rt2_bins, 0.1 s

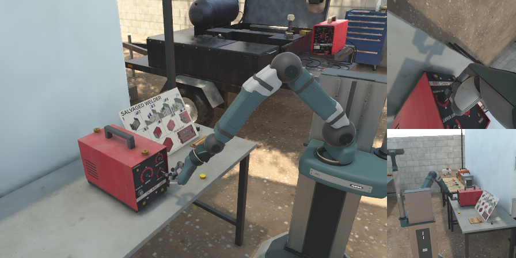R 432 -521 122, 6 -95 -32, 71 26 -65, 0, tips 21 44 80, 17 48 124, 6 44 75. Base. Camera 1166 112 816, -73 -50 -46, -56 83 -2

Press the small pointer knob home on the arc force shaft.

0 128 125 128 128 128 126 255 128 128 128 128 128 128 128 128 128 128 128 128
